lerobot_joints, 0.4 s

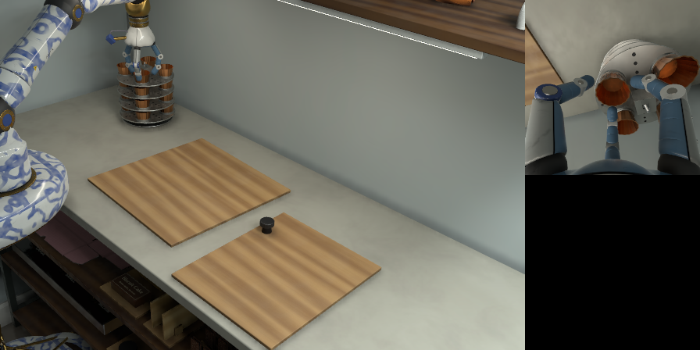R joints -23 55 -2 45 2 80 -21, 636 231 187, 0 0 -100, 75 67 0, 60, tips 0 -38 146, 33 19 146, -33 19 146. Torso joints 572. Base. Camera -437 -1337 917, 62 60 -50, 71 -71 4
{"j1.pos": -22.6, "j2.pos": 54.7, "j3.pos": -2.0, "j4.pos": 45.0, "j5.pos": 1.9, "j6.pos": 80.4, "j7.pos": -20.6, "grip.pos": 42, "thumb_x.pos": 0.0, "thumb_y.pos": -38.3, "thumb_z.pos": 146.3, "index_x.pos": 32.8, "index_y.pos": 18.9, "index_z.pos": 146.1, "middle_x.pos": -33.3, "middle_y.pos": 19.1, "middle_z.pos": 146.4, "t1.pos": 572.3, "forward.pos": 0.0, "left.pos": 0.0, "turn_left.pos": 0.0}

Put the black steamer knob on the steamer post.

{"j1.pos": -18.3, "j2.pos": 40.9, "j3.pos": -1.1, "j4.pos": 65.6, "j5.pos": 0.7, "j6.pos": 73.9, "j7.pos": -30.7, "grip.pos": 43, "thumb_x.pos": 0.0, "thumb_y.pos": -37.9, "thumb_z.pos": 146.2, "index_x.pos": 32.5, "index_y.pos": 18.3, "index_z.pos": 146.0, "middle_x.pos": -33.3, "middle_y.pos": 18.5, "middle_z.pos": 146.3, "t1.pos": 572.2, "forward.pos": 0.0, "left.pos": -0.1, "turn_left.pos": 0.0}
